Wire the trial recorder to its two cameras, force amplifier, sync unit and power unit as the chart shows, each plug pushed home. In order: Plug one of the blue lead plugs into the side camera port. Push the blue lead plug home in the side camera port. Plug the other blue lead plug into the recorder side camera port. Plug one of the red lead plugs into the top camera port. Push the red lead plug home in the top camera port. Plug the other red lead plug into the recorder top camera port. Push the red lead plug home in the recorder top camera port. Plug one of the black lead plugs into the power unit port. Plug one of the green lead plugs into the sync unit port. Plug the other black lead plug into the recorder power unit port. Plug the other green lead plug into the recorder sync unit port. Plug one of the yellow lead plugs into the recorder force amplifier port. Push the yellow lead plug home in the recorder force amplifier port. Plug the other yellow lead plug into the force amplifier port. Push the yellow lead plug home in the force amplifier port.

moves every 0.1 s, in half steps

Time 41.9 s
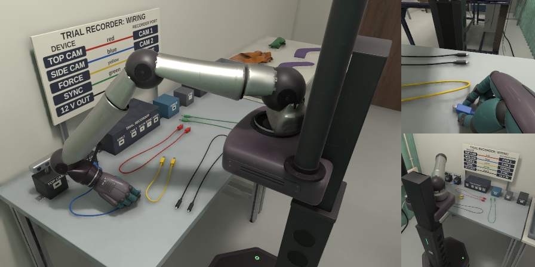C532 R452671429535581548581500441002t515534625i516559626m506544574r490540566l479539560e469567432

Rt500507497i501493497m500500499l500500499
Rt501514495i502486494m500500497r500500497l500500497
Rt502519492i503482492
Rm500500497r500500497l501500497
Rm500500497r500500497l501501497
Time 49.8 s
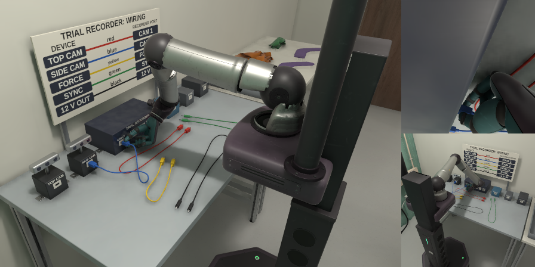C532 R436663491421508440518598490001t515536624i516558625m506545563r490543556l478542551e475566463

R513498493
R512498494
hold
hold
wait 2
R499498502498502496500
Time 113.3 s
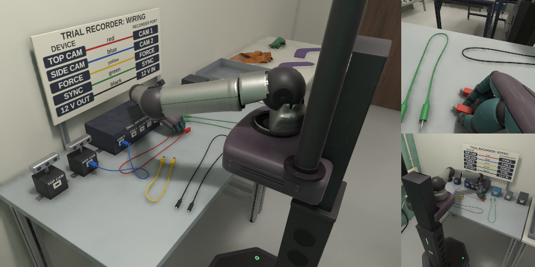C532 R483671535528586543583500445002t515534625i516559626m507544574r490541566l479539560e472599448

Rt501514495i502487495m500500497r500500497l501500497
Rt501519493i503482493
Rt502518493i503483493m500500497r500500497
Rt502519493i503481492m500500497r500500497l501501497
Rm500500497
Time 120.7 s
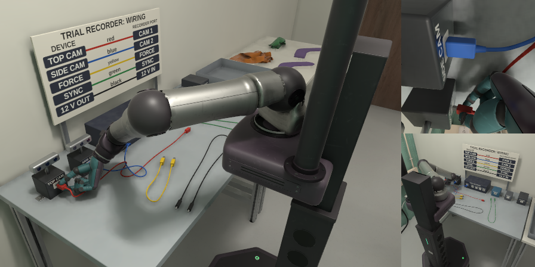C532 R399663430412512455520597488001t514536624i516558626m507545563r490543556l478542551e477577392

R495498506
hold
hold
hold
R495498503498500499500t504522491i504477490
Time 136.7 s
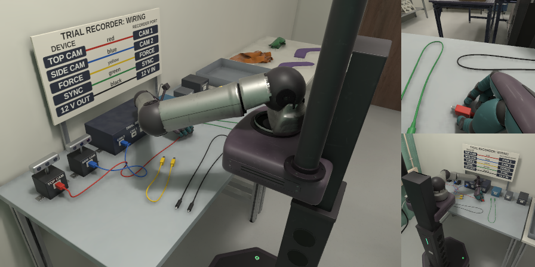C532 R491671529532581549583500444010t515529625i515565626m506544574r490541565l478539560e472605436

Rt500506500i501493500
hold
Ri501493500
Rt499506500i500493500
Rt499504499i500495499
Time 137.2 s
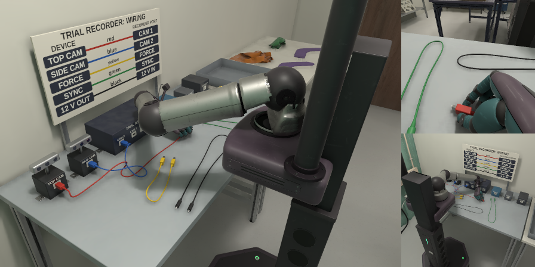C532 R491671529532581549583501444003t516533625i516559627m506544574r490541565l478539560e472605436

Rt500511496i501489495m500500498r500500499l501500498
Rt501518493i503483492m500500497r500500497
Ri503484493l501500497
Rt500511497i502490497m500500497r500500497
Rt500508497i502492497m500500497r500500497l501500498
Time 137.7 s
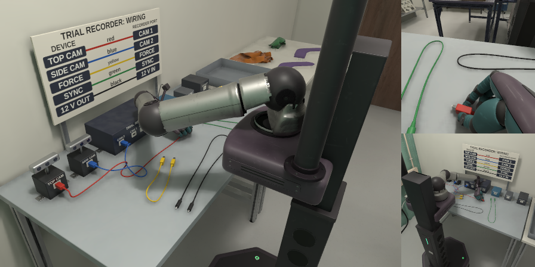C532 R491671529532581549583501444001t516534624i516557625m506544572r490541563l479539557e472605436

Ri501492497m500500497l500500498
Rm500500497r500500497l500500498
Rm500500497l500500498
hold
Rt500509498m500500497r500501497l500501498
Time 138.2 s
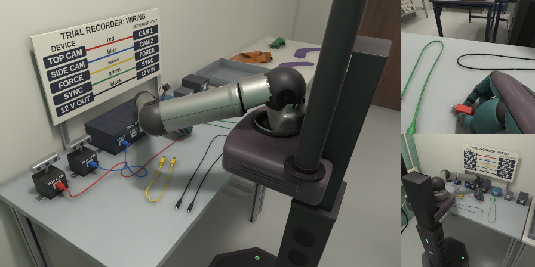C532 R491671529532581549583500444002t516534624i516557625m506544567r490540559l479539554e472605436

R502496501
R497482500502494504500
R494468501504488511500m500501498r499501499l500501499
R490458500507478521500
R490460497507472526500
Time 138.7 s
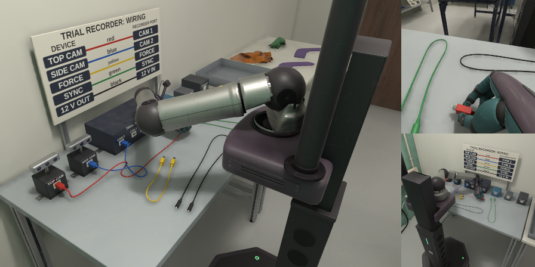C532 R490667529524582553587507450002t515534624i516558625m506545564r490542557l478541552e472602433

R492464494508466532500
R492470494508464532500t501510497i502491497m500500499r500501499
R493472492507464533500t500509497
R493476492506464535500e498456440
R492478491503464535500
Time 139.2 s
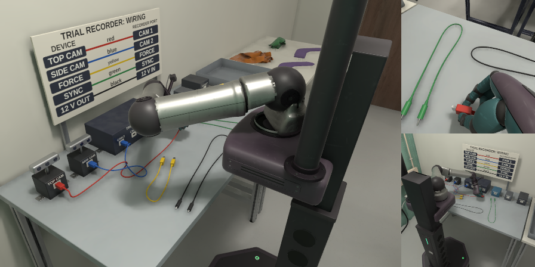C532 R486662528492581558592529473002t515534624i517558625m506545563r490543556l478541552e470594419

R492482491503464535500
R491484493500464536500
R491486493500464536500t502508498
R491486493497464536500
R492488491496464535500
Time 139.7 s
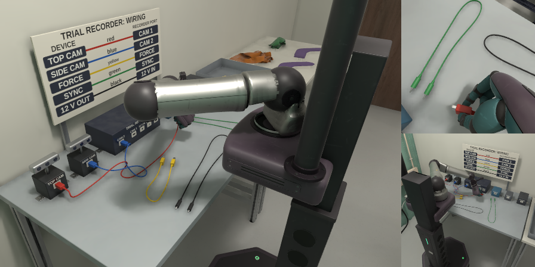C532 R482659526459575552586551494002t516534624i517557625m506545563r490543556l478541551e469581415

R492488491494464536500
R489490491492466537500
R488490493490466535500
R486492492490466535500
R483494492487464536500
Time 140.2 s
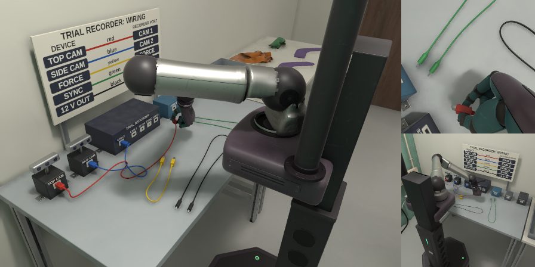C532 R479657524432565535571570509002t516534624i517557625m506545563r490543556l478541551e469568423

R483496492486464535500
R482494491483464535500i500492498
R482496491483466535500
R480498490480466535500
R479500488478466534500
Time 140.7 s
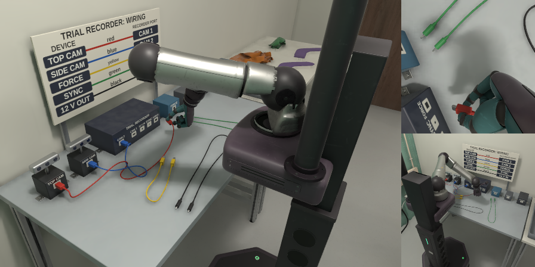C532 R474656521414549510550585514002t516534624i516558626m506545563r490543556l478541551e469565438

R476500489477466533500e510508584
R473500486475466531500t502510497i502489496l500501499
R471502485474468530500i502490496
R471504482471468528500t501508498i501491497
R468506480469468527500
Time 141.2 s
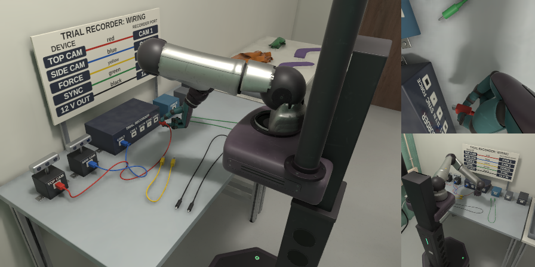C532 R468656517406530484530595507002t516534624i516558626m506545563r490543556l478542551e472567453

R462508478470468525500
R452512470470470522500
R441518462472474519500
R431524451479482514500
R428530446
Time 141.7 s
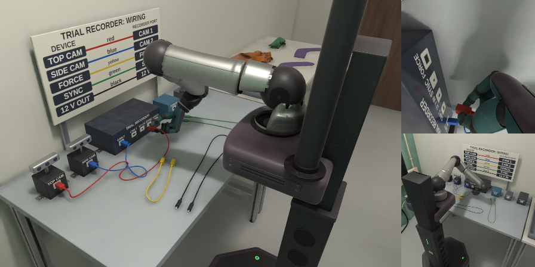C532 R457659509408513463517598493002t516534624i516558626m506545563r490543556l478542551e474570462

R435530449
R446528458499498502500
R467518474t500509497
hold
hold
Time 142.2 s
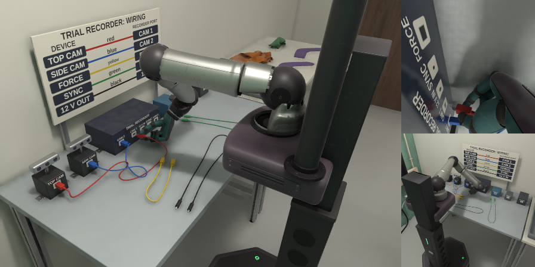C532 R448663503408511462516598492002t516534624i516558626m506545563r490543556l478542551e472572458

hold
hold
R496500502
R491500505497500500500
R488502509
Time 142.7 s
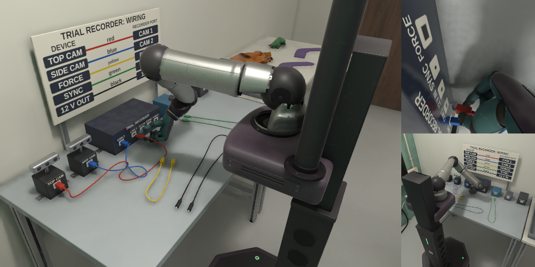C532 R447663503408511462516598492002t516535624i516558626m506545563r490543556l478542551e472572458

R488502509496500502500
hold
hold
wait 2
R500498500498500499500
R499498502500500497500
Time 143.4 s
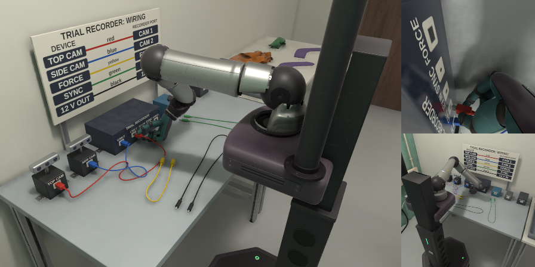C532 R446663504408510461515598490002t516535624i516558626m506545563r490543556l478542551e473573459

hold
R498498503
R498498503
R498498503
R496498505
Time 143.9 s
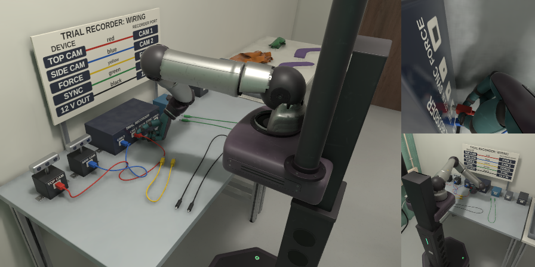C532 R445663505408511461516598490002t515535624i516558626m506545563r490543556l478542551e473573459

R495498503
R495498503t501509497i502489496
Rt501511497i502487496
Rt502513496i503485495
Rt502515495i503484494
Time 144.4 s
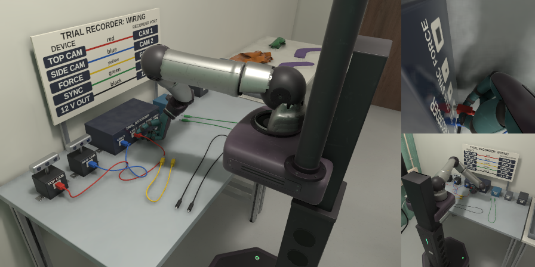C532 R445663505408511461516598490001t515535624i516558626m506545563r490543556l478542551e473573459

Rt503516495i503482493
R497498500t503517494i503480492
Rt504521492i504477490
R496498502496500499500t505528488i506470485
R492498504494500498500t505529487i506469484
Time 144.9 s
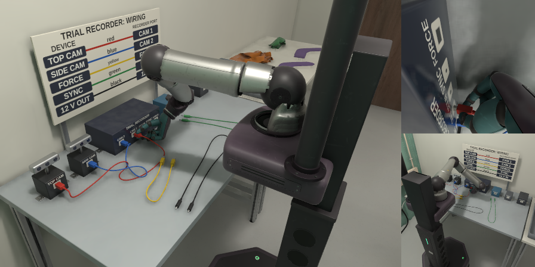C532 R444663505409511461517598490000t515536624i516558626m506545563r490543556l478542551e473573459

R491498505491500498500
R488498506491500498500
R486498505492500497500
R485496506t507528487
R486496505497500498500
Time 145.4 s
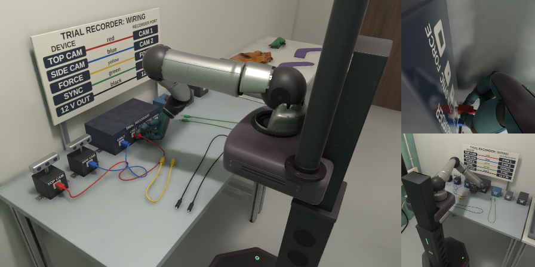C532 R444664506409512460519597484000t512537623i516558626m506545563r490543556l478542551e473573461

hold
hold
R490496503t509527488
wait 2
R496498502t510524489i506471486
R500498500t508518493i504479491
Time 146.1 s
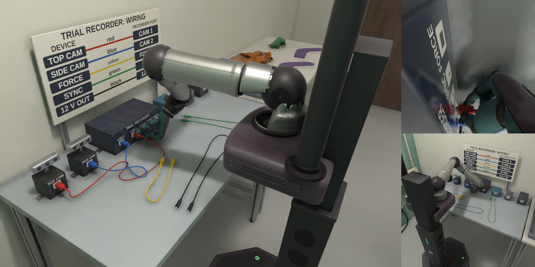C532 R444664506409512460520597483000t513537623i516558626m506545563r490543556l478542551e474574461

Rt502506498i501493498
Rt499499500i499501500
Rt498496500i496503499
Rt500495500i499504499
Rt502488501i498510499m500498503r500499504l501498503
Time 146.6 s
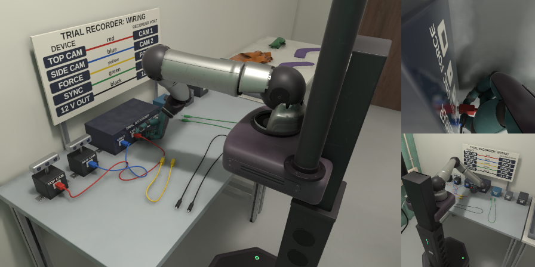C532 R443663506409512460520597484005t512533623i516563626m506545563r490543556l478542551e473573461

Rt503491501i498510499m500499503r500499503l501497505
Ri499505500m500499508r500498507l501497505
Rm500501507r500499504l500499505
Ri500498500m500500506
R503500500503500500500i500498500m500500502r500500502l500500503
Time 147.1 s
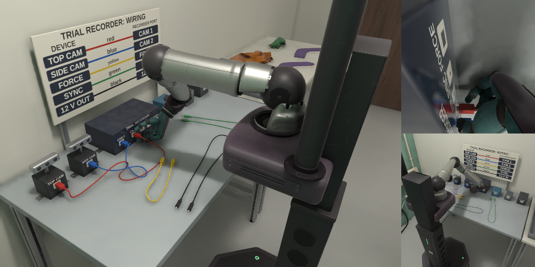C532 R443663506409512460520597484016t515525624i515570625m506544572r490541562l478539558e473573461

R504498498515498494500m500500502r500500502
R504496498528496487500m500500502r500500502
R505494497540496481500r500500502l501500501
R504492495544496479500
R504492495547496479500e479490400
